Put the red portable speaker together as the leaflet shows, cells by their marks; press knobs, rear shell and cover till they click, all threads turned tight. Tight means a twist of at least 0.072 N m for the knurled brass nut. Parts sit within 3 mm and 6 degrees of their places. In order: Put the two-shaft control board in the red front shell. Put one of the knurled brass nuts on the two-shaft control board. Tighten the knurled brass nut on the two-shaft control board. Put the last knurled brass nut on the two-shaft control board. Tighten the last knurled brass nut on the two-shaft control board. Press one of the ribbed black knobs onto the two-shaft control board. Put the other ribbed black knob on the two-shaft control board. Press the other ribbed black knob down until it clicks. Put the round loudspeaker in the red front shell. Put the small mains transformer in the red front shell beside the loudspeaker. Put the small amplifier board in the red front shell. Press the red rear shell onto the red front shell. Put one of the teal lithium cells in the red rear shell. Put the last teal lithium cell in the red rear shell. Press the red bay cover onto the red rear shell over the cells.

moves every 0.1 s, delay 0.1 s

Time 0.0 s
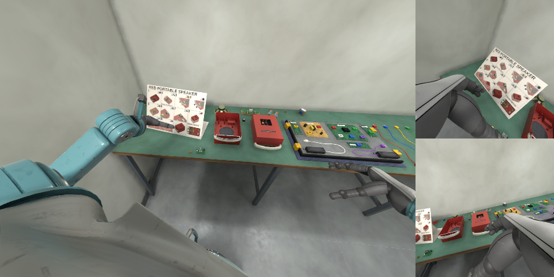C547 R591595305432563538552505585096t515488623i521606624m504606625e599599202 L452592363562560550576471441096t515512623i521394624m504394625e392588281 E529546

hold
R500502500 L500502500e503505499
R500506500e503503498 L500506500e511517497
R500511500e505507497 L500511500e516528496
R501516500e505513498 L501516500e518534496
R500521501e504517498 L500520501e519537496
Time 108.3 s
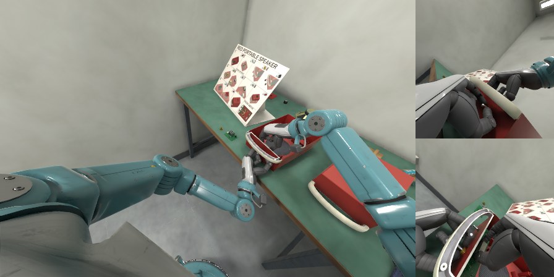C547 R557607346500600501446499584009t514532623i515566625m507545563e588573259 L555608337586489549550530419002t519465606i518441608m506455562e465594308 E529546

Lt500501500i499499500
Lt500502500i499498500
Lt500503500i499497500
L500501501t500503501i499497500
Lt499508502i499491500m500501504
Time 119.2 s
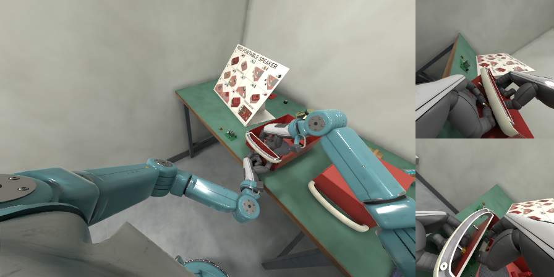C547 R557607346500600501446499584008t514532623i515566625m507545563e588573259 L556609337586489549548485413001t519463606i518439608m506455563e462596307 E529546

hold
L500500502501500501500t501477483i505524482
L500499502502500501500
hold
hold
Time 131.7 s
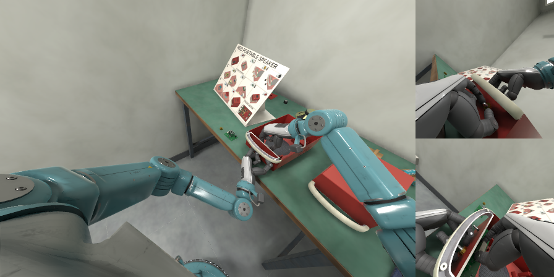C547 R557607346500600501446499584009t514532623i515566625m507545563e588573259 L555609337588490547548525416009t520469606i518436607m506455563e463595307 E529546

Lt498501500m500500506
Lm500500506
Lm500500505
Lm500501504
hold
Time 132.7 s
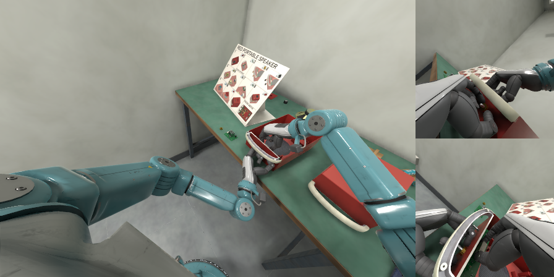C547 R557607346500600501446499584009t514532623i515566625m507545563e588573259 L556608337588490547548521415009t518470606i518436607m506457574e463595308 E529546

L497499497486500493500i499500501
L491500495486500493500
L482500491490500494500e483503502
R499512499 L474500489493501496500e477502504
L467500490496503500500e466499508
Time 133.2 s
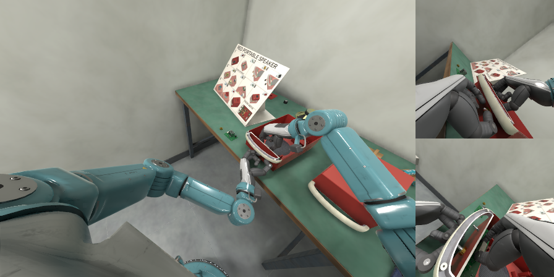C547 R557607346500600501446499584009t514532623i515566625m507545563e588573259 L551607333587489549548496413009t517470606i517435608m506457574e458597307 E529546

L462500494499506504500e457494512
L460499501500510507500e449485518
L461498508500513508500e445475521
L465497513500515509500
L470497515500516510500
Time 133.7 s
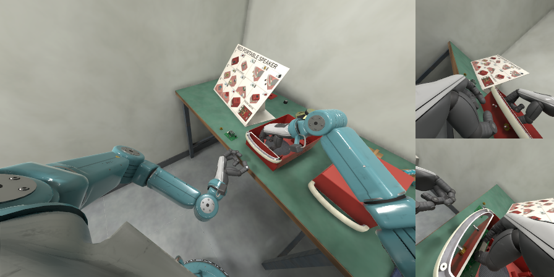C547 R557607346500600501446499584009t514532623i515566625m507545563e588573259 L529606333595501531531499405009t517470606i517435608m506457574e429587316 E529546

L474497517500516511500
L477498519500515511500
L480497520501515511500
L482498521501516511500
L485497523501516512500
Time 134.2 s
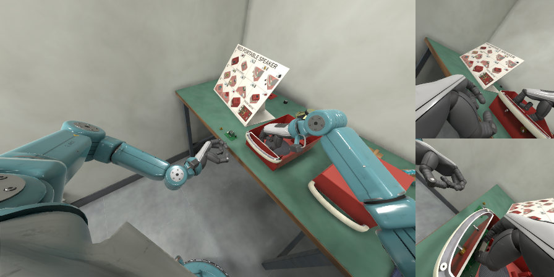C547 R557607346500600501446499584009t514532623i515566625m507545563e588573259 L518605340598519506506503400009t517470606i517435608m506457574e411571320 E529546

L487497524502515512500
L489497525503515512500
L491498525503515512500
L493497524504514512500
L494498521504513511500
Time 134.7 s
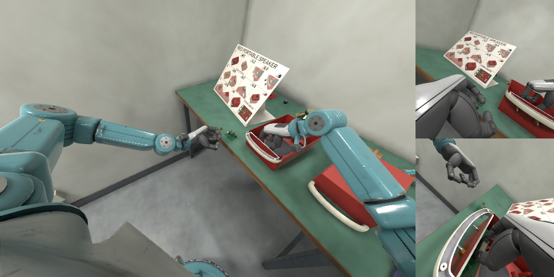C547 R557607346500600501446499584009t514532623i515566625m507545563e588573259 L511604353588542480475506403009t517470606i517435608m506457574e401556320 E529546

L496500513503509507500
L498501506501503503500
hold
hold
L499504507501506505500
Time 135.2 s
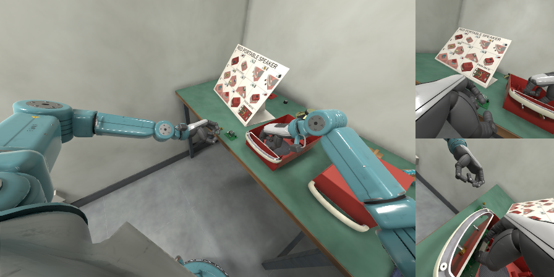C547 R557607346500600501446499584009t514532623i515566625m507545563e588573259 L510604356584548474467507406009t517470606i517435608m506457574e401554320 E529546

L496506514503512509500
L495505517505514511500
L497502516506514510500
L500498515507515510500
L501499513507515510500
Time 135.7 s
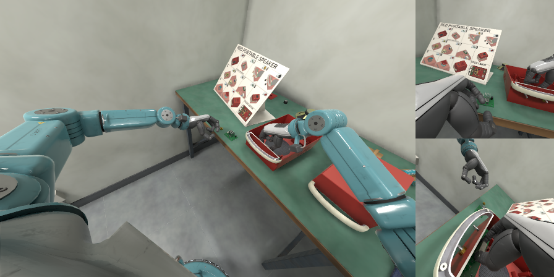C547 R557607346500600501446499584009t514532623i515566625m507545563e588573259 L507605362565565461444507417009t517470606i517435608m506457574e405560321 E529546

L502499513507515509500
L503499513507515509500
L503499513507515508500
R499511498 L503499513508515508500
L504499513509515508500
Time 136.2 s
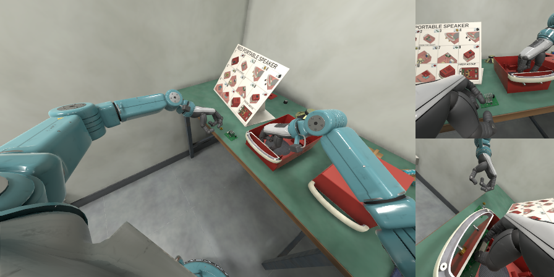C547 R557607346500600501446499584009t514532623i515566625m507545563e588573259 L508605368545578456424506435009t517470606i517435608m506457574e414560326 E529546

L504499513510515508500
L505499513510515508500
L505499513510514507500
L506500513511513507500
L506500513513513507500
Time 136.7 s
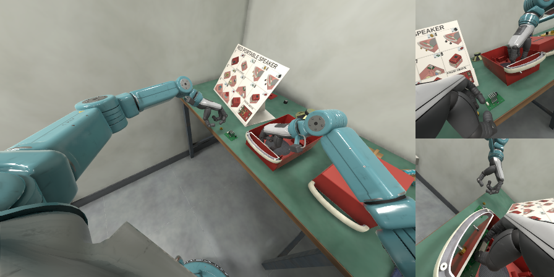C547 R557607346500600501446499584009t514532623i515566625m507545563e588573259 L509605375519591464408504461009t517470606i517435608m506457574e431557332 E529546

L506499513514512507500
L507499514514510506500
L508500515515508506500
L509501517516506506500
L508505516514502505500
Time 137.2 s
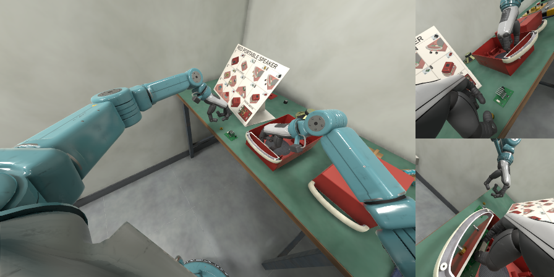C547 R557607346500600501446499584009t514532623i515566625m507545563e588573259 L512604383505599485402501478009t517470606i517435608m506457574e439554334 E529546

L507509514511500503500
L505516509507499502500
L502520505504499501500
L500518503
L500512502
